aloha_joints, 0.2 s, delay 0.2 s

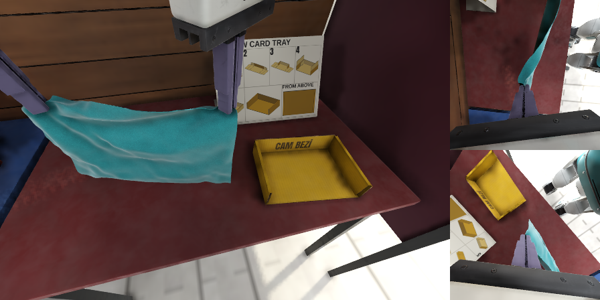R joints 118 13 -84 88 -69 101 28, 417 -5 312, 10 0 -99, -77 63 -8, 2. L joints 118 62 -84 103 107 -112 -21, 416 323 312, 10 -1 -100, -91 -40 -9, 2. Torso joints 329. Base. Head 0 49. Camera 148 0 496, 66 0 -75, 0 -100 0
[2.057, 1.080, -1.470, 1.795, 1.870, -1.950, -0.372, 0.02, 2.054, 0.218, -1.468, 1.534, -1.199, 1.759, 0.480, 0.02, 0.329, 0.000, 0.000, 0.000, -0.001, 0.850]

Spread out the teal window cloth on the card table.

[2.125, 1.171, -1.482, 1.942, 1.970, -1.993, -0.205, 0.00, 2.068, 0.237, -1.427, 1.663, -1.124, 1.764, 0.571, 0.00, 0.329, 0.000, 0.000, 0.000, -0.002, 0.848]
